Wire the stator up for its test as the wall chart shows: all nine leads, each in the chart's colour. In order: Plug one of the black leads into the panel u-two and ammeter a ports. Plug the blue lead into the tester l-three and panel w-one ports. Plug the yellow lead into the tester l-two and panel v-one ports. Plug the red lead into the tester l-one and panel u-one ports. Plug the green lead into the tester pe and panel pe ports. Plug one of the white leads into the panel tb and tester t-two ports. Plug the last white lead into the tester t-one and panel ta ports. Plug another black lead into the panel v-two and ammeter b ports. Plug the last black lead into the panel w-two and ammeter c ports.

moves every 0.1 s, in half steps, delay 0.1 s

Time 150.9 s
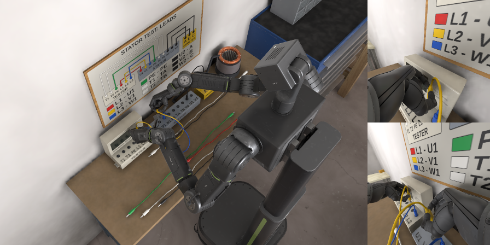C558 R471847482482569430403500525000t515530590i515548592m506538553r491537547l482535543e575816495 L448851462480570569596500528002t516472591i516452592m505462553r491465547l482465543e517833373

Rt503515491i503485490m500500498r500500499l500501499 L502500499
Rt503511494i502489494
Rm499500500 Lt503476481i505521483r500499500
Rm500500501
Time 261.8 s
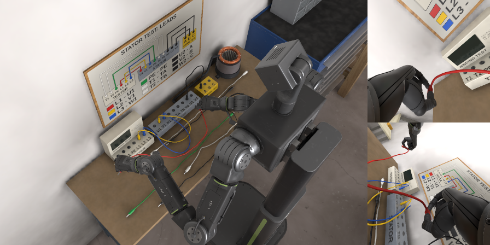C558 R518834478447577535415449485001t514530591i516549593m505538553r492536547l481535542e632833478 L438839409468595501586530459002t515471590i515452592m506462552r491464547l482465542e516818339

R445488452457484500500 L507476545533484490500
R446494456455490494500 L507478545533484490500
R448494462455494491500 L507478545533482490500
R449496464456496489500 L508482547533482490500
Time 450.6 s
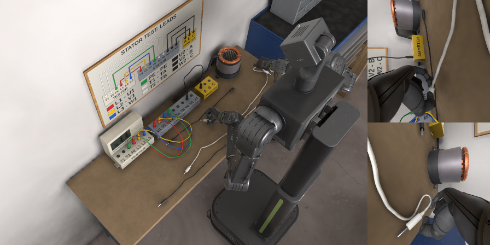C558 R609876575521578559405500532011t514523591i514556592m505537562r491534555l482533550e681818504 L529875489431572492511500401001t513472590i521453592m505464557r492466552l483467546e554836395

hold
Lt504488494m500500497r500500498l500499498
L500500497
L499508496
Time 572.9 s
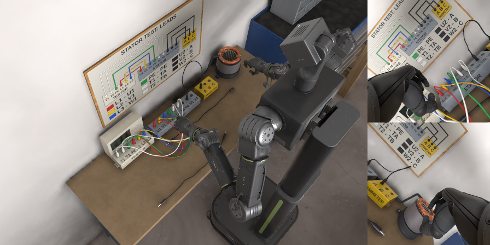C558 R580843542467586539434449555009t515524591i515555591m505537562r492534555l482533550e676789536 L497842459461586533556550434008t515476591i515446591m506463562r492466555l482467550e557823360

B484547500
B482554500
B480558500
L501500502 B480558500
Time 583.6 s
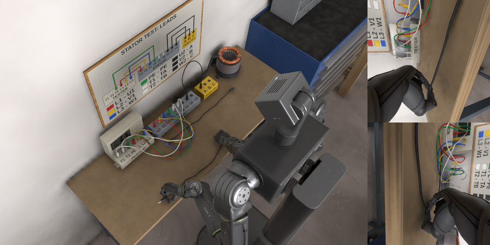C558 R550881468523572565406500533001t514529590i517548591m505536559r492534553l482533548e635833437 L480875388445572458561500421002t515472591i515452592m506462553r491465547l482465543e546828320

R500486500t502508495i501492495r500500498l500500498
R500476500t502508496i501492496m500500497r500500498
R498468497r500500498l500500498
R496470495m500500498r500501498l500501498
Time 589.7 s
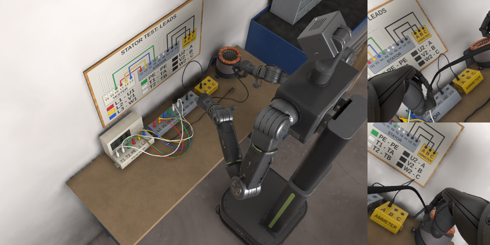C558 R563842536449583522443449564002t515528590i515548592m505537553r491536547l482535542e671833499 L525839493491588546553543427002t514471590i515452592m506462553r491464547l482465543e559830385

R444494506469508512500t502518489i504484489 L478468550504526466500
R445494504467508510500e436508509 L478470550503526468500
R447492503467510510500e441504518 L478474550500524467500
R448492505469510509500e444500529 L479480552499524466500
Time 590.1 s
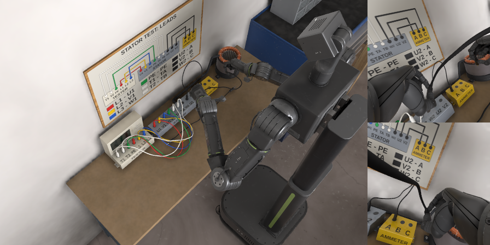C558 R552841537443582508450458576002t515528591i515548592m505537553r491536547l482535542e660835500 L521834502516587547550534420002t514471590i515452592m506462553r491464547l482465543e541825392

R449494506469510509500e446496534 L480486553496524465500
R449494506468510507500e447492536 L480492556494524466500
R451496505468510507500e449490535 L482500555491524466500
R451496505468510507500e450488534 L482506555490524467500
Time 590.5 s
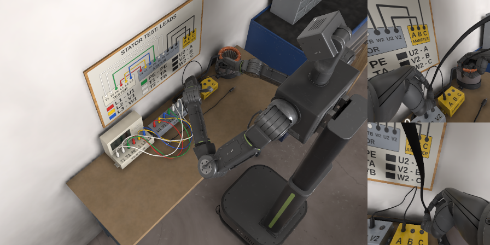C558 R542840538439579495458472586002t515528591i515548592m505537553r491536547l482535542e650835505 L518832511541582540543522412002t514471590i515452592m506462553r491464547l482465543e529820403

R452500507468512507500e453488534 L480522553488524469500t504483489i504517488
R455506510468512507500e456486534 L481538550488522471500
R463520514471512508500e466486531 L484556538488518479500
R471534515474510505500e476486528 L487568525491514485500
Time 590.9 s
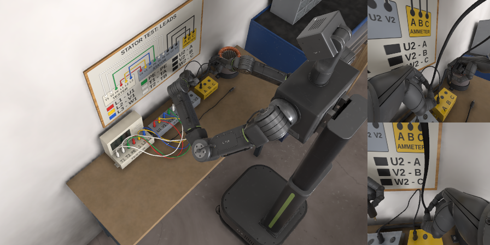C558 R532841539434574484465489593002t515528591i515548592m505537553r491536547l482535542e641833511 L515835521562573527532507406002t515471590i515452592m506462553r491464547l482465543e525816420

R484544512482508503500e491488527 L491570512494508492500
R495546506e500490526 L498560504
R502532503e503492518 L501538502497500500500
R503514500
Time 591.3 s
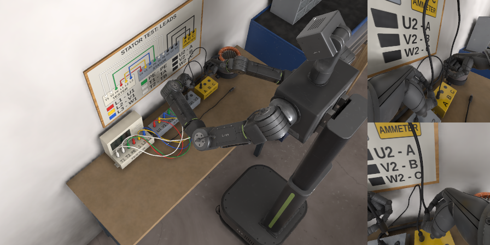C558 R528848541431570479470500595002t515528591i515548592m505537553r491536547l482535542e639831516 L513847524570569519526501403002t517472591i515452592m506462553r491464547l482465543e526815429

L502502499
hold
hold
hold
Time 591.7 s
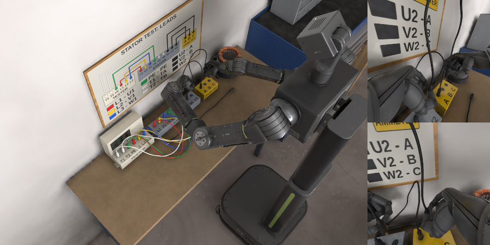C558 R528850542431570479470500595002t515528591i515548592m505537553r491536547l482535542e640830517 L513850524570569519526500404002t517472591i515452592m506462553r491464547l482465543e526815430

hold
R503496498
hold
hold
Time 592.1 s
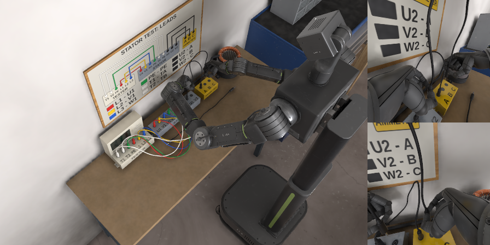C558 R528850542431570479470500595002t515528591i515548592m505537553r491536547l482535542e640830517 L513850524570569519526500404002t517472591i515452592m506462553r491464547l482465543e526815430

Lt501482489
hold
hold
R503516500 L498516501
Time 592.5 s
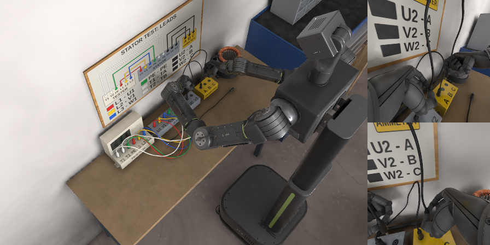C558 R528850541431570479470500595002t515528591i515548592m505537553r491536547l482535542e640830517 L513850524570569519526500404002t516472591i515452592m506462553r491464547l482465543e526815430

R504534502 L494534502
R502544503 L492544503
R502540503 L494542502
R503534500 L497536500
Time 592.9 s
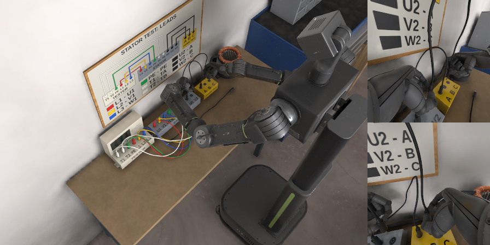C558 R528853542431570479470500595002t515528591i515548592m505537553r491536547l482535542e640830516 L512854525570569519526500403002t516472591i515452592m506462553r491464547l482465543e527815433

R503530498 L500528497
R503518498 L502518499t500482488
hold
L502500499t501481488i504518488
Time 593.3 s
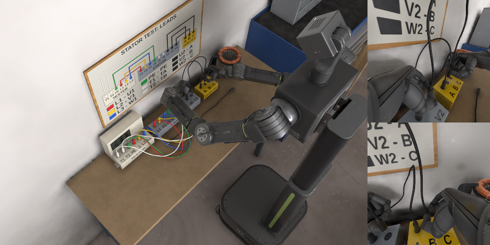C558 R528860542431570479470500595002t515528591i515548592m505537553r491536547l482535542e640831514 L511861525570569519526500404002t516472591i515452592m506462553r491464547l482465543e528815435

R502500499
hold
hold
R503506498 L505504496
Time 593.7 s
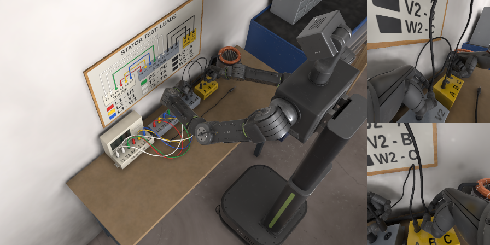C558 R528861542431570479470500595002t515528591i515548592m505537553r491536547l482535542e640831514 L511861525570569519526500404002t516472591i515452592m506462553r491464547l482465543e528815436

R503512498 L505512494
R503516498 L505516494
R503514498 L504516495
hold
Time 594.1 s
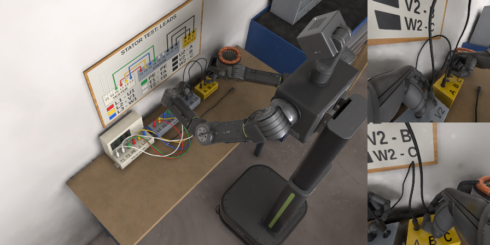C558 R528862542431570479470500595002t515528591i515548592m505537553r491536547l482535542e640831513 L511863525570569519526500404002t516472591i515452592m506462553r491464547l482465543e529815436

R502504499
hold
hold
R502500499
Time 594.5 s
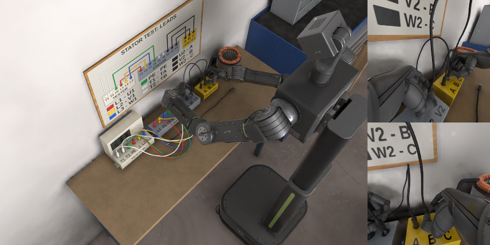C558 R528864542431570479470500595002t515528591i515548592m505537553r491536547l482535542e640832513 L511864524569569519526500404002t516472591i515452592m506462553r491464547l482465543e529815436

Rt502521485i504482487 Lt502478485i505521484
R503504500t502523483i505480485 L502506499t502475483i505523482
R503508500t503524482i505478484 L502510499t503475482
R503512500 L503514498i506523481
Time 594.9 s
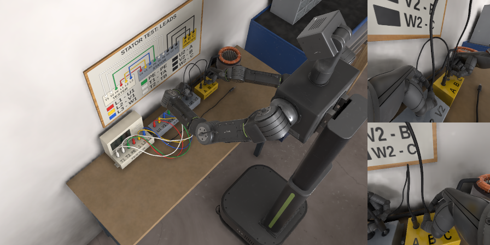C558 R529864542431570479470500595002t515529591i515548592m505537553r491536547l482535542e640832513 L511864524569569519526500404002t516472591i515452592m506462553r491464547l482465543e529815436

R502514499i505478483 L503516498
R502516499 L502516499
R502514499 L500516497
R503518500 L500520497500500500500
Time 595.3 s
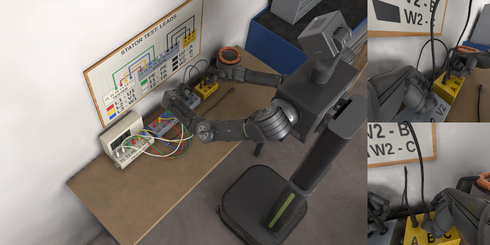C558 R529865542431569479470499595002t515529591i516548592m505537553r491536547l482535542e640832513 L511865525569569519526500404002t517472591i515453592m506462552r491464547l482465543e529815438

R503520500 L500522497
R503522500 L499524496
R503524500 L500522497
L500520497
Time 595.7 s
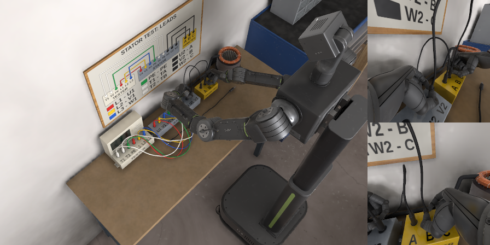C558 R529866542431569479470499595001t516529590i516549592m505537553r491536547l482535542e640832512 L511867524569569519526501404002t519472591i515453591m506462552r491464547l482465543e529814440

R500512500499500498500
hold
hold
hold
R500506500t500513493i503487493 L502504499t499476484i505520485m500500501r500500501
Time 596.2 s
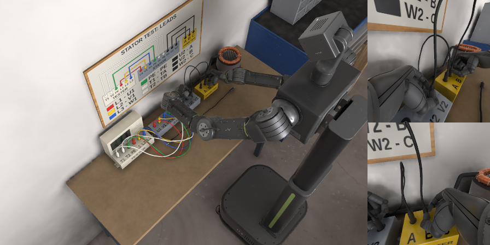C558 R530868542431569479470499595001t517530590i515548592m505537553r491536547l482535542e640832512 L511868524569570519526500403002t520472591i516453591m506462553r491464547l482465543e529814441

R502500499t501500500i500499500e503500508 L502498499t498486492i502511493m500501504r500502502l501501502
R502498499t500499500i500501500 L502496499t496498498i500498499m499500506r500501505l500501504
Rt500498500i500502500 Lt495503499i499493500m499501508r500501507l500501504
Rt500497500i500503500 Lt494503499i498492500m500501508l500501503
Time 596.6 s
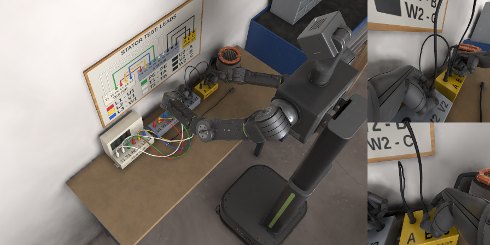C558 R530868542432570479470500595002t517529590i515549592m505537553r491536547l482535542e640832513 L511868524569570519526500403002t518473591i516453591m505463557r491466550l482466545e529815439

R504492499t500497500i500504500 L502492499t496504500
R511476501t499496500i500505500m500499504r500499503l500498502 L495476496t499502500m500500504r500500502l500500501
R521456504t498498500m500499506l500498504 L485454491i500500501m500499502l500500501
R528434504503498500500i499502499m500499507r500499506l500499503 L481428489501500502500t501499500i500501500l500500501
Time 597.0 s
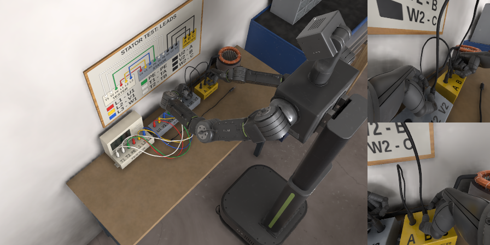C558 R531865542432570479470500595008t516525590i515554592m505537555r491535548l482534543e641832514 L510865524569569519526500404009t514476590i515445592m505464564r492466555l482467548e529815438

R532420498509496498500m500500505r500499504l501499505 L486408485505498504500i500501500m500500499l500500501
R529418488519492495500m500500504r500500503 L504394479510498510500l501500501
R527428479529490492500r500500502e522492521 L523390474517496515500m500500498e488512416
R524448479534488489500r500500502 L536402475521494524500
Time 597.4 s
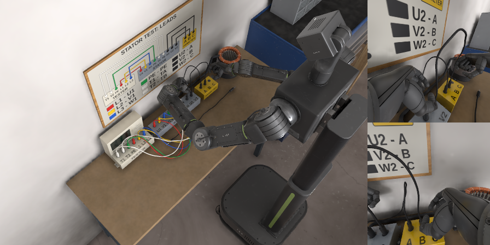C558 R536852542434573482467494594009t515525590i515555591m505536561r491534553l482532548e647831517 L508849522566572522527504404008t514475590i515446592m505464564r492466555l482467549e526815430

R519470482537488486500i500499500l500500501 L537420479525494529500l500500501
R517486489538488483500 L532442485526492533500
R516494495538488483500r500499501 L525458490524492534500
R518498497538490483500 L522474493523490536500
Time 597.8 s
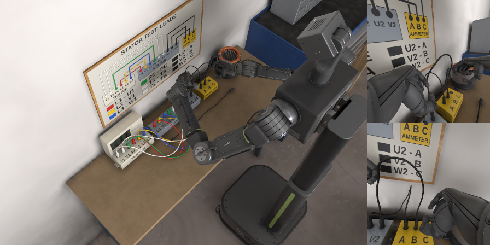C558 R539847539442581495459475588008t515524590i515554591m505536562r491534555l482532550e650830519 L513836518550579536529524407008t514475590i515446592m505463563r492466555l482467550e526818415

R519500498538490483500 L522482493518490537500
R519502495538490483500 L524490489515488539500
R519504495538490483500 L526494485509488541500
R519506498537490482500e508492514 L527502482505488542500
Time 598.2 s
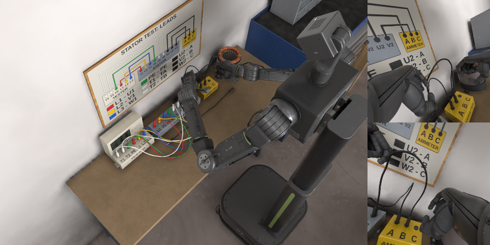C558 R542847540449586510451462579008t515524590i515554591m505536562r491533555l482532550e651829521 L515833518531583546528538412008t514475590i515446592m505463563r492466555l482467550e529821407

R519506498537490482500e507492515 L527506482499486541500
R517508499537490482500e505492514 L528512481496486541500
R520510500537490482500e506494511 L528514481493484541500
R520512500537492479500 L528518478491484540500
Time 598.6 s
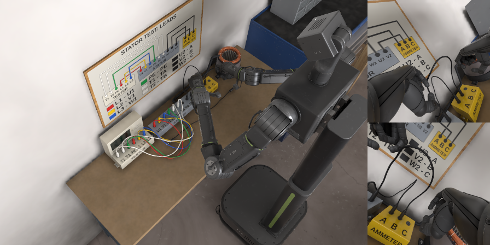C558 R546849540459586530441450563008t515524590i515554591m505536562r491533555l482532550e653828523 L519835514501588548524547415008t514475590i515446592m505463563r492466555l482467550e537825402

R522512498534492476500 L527522476488484540500
R522514498533492474500 L527526476485484539500
R522516498532492473500 L526530478482484539500
R522520498528494471500 L525534480480484536500
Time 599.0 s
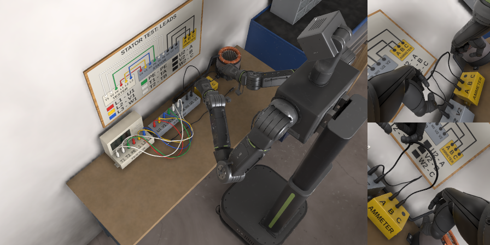C558 R550851540470583546430448549008t515524590i515554591m505536562r491533555l482532550e654827524 L523839510475588540521546414008t514475590i515446592m505463563r492466555l482467550e548830401

R522522498525494468500 L525538480477484536500
R524526499521496466500 L524544482475484532500
R526530498519498462500 L522550483470484530500
R526532498512502460500e487510480 L520556487467484526500
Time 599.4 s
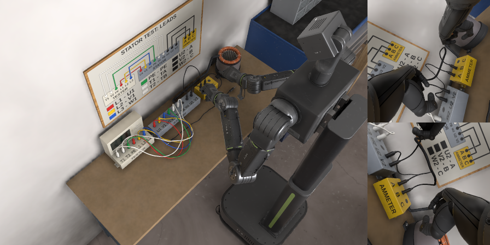C558 R554855541483580557420455539008t515525590i515554591m505536562r491533555l482532550e654827525 L526845506455585527520539410008t514475590i515446592m505463563r492466555l482467550e560834402

R523534497508506458500e483518465 L517562489463484521500e532508531
R522536496503508458500e481522456 L515564491461486518500e502504532
R520538497503508458500e477522454 L514564492461486515500e481500535
R520542497501508459500e474520454 L513570490461486515500e489500539
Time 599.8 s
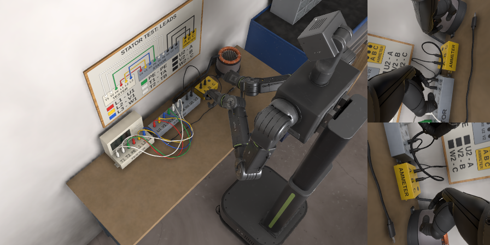C558 R560862541507578562411477539008t515525590i515554591m505536562r491533555l482532550e652829520 L529857503441580500525519405008t514475590i515446592m505463563r492466555l482467550e567836406

R520550497501508459500e474518450 L511576491463486514500e506502541
R518562497501508469500e477518444 L509580493473488511500e514502535
R513566497500506480500e482518441 L509578495482492506500
R508550497500502490500e490512457 L506552498
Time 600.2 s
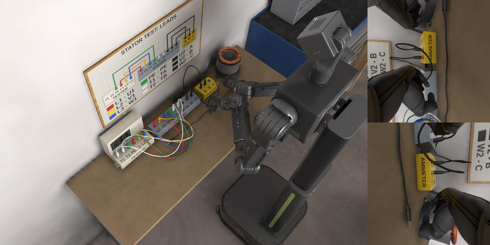C558 R563872541528574562410497544008t515525590i515554591m505536562r491533555l482532550e647833511 L531871501435573479533502406008t514475590i515446592m505463563r492466555l482467550e567836413

L503524498
hold
hold
hold
R502512499
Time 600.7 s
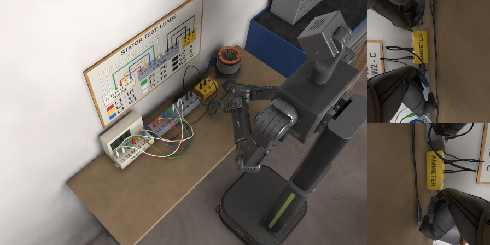C558 R564876541530573561410500544008t515525590i515554591m505536562r491533555l482532550e646834506 L531876501435572477533500406008t514475590i515446592m505463563r492466555l482467550e568836414

R502526499
R502530499
R502526499
R502516499
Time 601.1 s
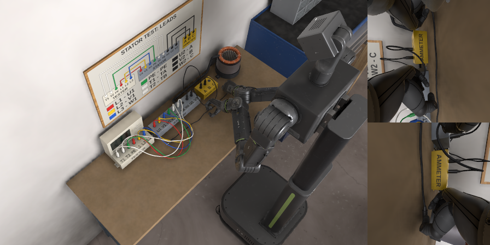C558 R564881541530573562410500544008t515525590i515554591m505536562r491533555l482532550e646834506 L531876501435572477533500406008t514475590i515446592m505463563r492466555l482467550e568836414

hold
hold
Rt500500501
L500500500
Rt500502501i500498501
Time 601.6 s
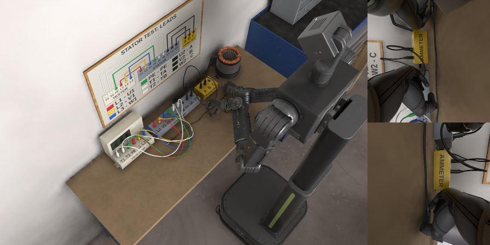C558 R564882541530573562410500544008t514525590i515554591m505536562r491533555l482532550e646834505 L531876501435572477533500406008t514475590i515446592m505463563r492466555l482467550e568836414

R500498500t500504500i500495500
R500496500
R503496500i501495500
Rt501500500
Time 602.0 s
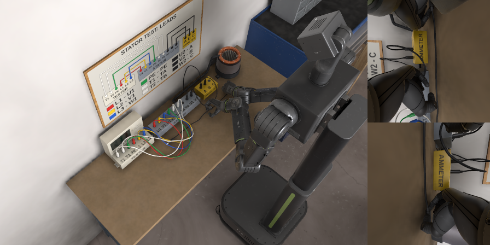C558 R564882541530573561410500544004t514528590i515551592m505536562r491533555l482532550e646835505 L531876501435572477533500406008t514475590i515446592m505463563r492466555l482467550e568836415

R502488499t501504498i501494497m500500499r500501499
R502482499t501511493i502489492m500500498r500500498l501501498
R500480497t502517490i503485489m500500497r500500497
R500486497i503486491m500500497
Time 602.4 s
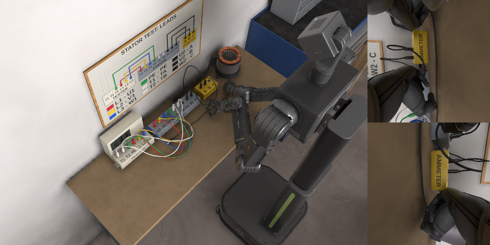C558 R564880541530573561410500544002t515528590i515548591m506536561r491534554l482533549e646834505 L531876501435572477533500406008t514475590i515446592m505463563r492466555l482467550e568836414

Rt502518490i503485491m500500497r500500498l500500498
Ri503484491m500500497r500500498l500500498
Ri503484490r500500498
Rt502518489m500500497r500500498l500500498
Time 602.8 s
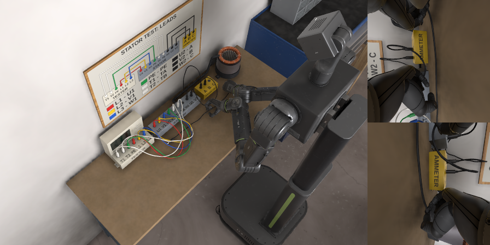C558 R564878541530573561410500544002t515528590i516548591m506536557r492534552l482533547e646834505 L531876501435572477533500406008t514475590i515446592m505463563r492466555l482467550e568836414

hold
Rm500500498r500500498l500501498
hold
hold
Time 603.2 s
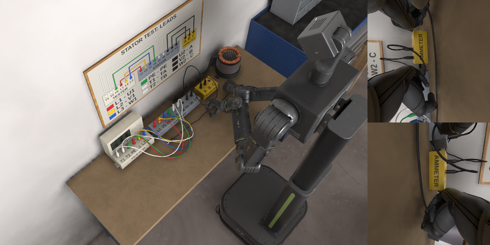C558 R564878541530573561410500544001t514528590i516548592m506536554r492533549l482534544e646834505 L531876501435572477533500406008t514475590i515446592m505463563r492466555l482467550e568836414

Rm500501499r500501499l500501499
hold
hold
hold
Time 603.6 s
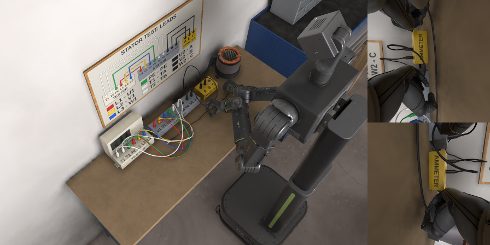C558 R564878541530573561410500544002t514529590i516548592m506537553r492534548l482535543e646834505 L531876501435572477533500406008t514475590i515446592m505463563r492466555l482467550e568836414

Rm500501499r500501499
hold
R521488507499504506500 L502500496
R551470516498506517500e562504482 L504500495
R579456527497510525500e593504463 L505498494
